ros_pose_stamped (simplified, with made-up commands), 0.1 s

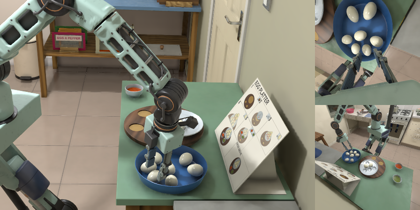R 527 36 70, -15 23 -96, 78 -57 -26, 44. Camera 764 -946 819, -21 85 -48, 96 26 5
pose: {position: {x: 0.5269, y: 0.0359, z: 0.0697}, orientation: {x: -0.885, y: -0.445, z: 0.017, w: 0.137}}
gripper: {position: 0.0443}

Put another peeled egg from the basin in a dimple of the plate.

pose: {position: {x: 0.5253, y: 0.0375, z: 0.0637}, orientation: {x: -0.885, y: -0.445, z: 0.017, w: 0.137}}
gripper: {position: 0.0393}
